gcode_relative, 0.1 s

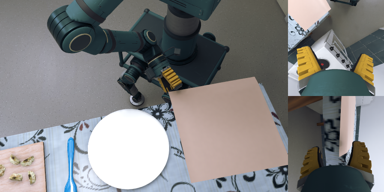R 162 -321 -15, 85 -37 -37, 35 -15 93, 69. L 532 -65 405, 0 0 -100, 0 100 0, 87. Camera 318 -744 839, -24 36 -90, 84 54 -1

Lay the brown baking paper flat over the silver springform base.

T1 G91 G1 X12.8 Y-5.3 Z1.0 A0.0 B0.0 C0.0 S67.8
